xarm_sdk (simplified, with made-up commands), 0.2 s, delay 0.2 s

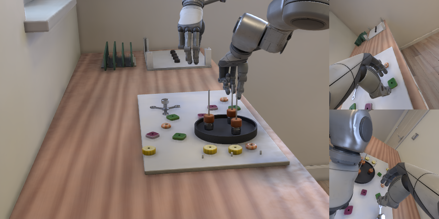R 641 -205 189, 0 0 -100, 34 94 0, 39, tips 14 23 134, 26 78 136, 7 78 135, -11 43 71. L 516 -224 70, 0 1 -100, -25 97 1, 39, tips 14 -23 135, 26 -78 135, 7 -79 135, -11 -43 72. Base. Camera 824 1085 473, -7 -94 -32, -100 8 -3
right.set_servo_cartesian([641.0, -205.0, 189.0, 179.8, -0.1, 160.2])
right.set_gripper_position(320)
right.move_thumb(14.1, 23.1, 134.1)
right.move_index(25.7, 78.3, 135.6)
right.move_middle(7.0, 78.4, 135.5)
right.move_ring(-10.8, 43.2, 71.4)
left.set_servo_cartesian([515.6, -224.0, 69.7, 179.5, 0.1, -165.5])
left.set_gripper_position(320)
left.move_thumb(14.1, -23.4, 134.5)
left.move_index(25.7, -78.4, 135.4)
left.move_middle(7.1, -78.8, 135.0)
left.move_ring(-10.7, -43.5, 71.6)
base.move(0.0, 0.0, 0.0)

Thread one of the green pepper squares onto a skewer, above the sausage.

right.set_servo_cartesian([640.8, -204.0, 189.2, 179.8, -0.1, 160.2])
right.move_thumb(14.5, 22.9, 134.2)
right.move_index(25.7, 77.9, 135.6)
right.move_middle(7.0, 78.2, 136.0)
right.move_ring(-10.8, 43.0, 71.7)
left.set_servo_cartesian([515.4, -228.6, 65.8, 180.0, 0.0, -165.7])
left.set_gripper_position(322)
left.move_thumb(14.3, -23.1, 134.5)
left.move_middle(7.1, -79.3, 135.3)
left.move_ring(-10.7, -43.4, 72.0)
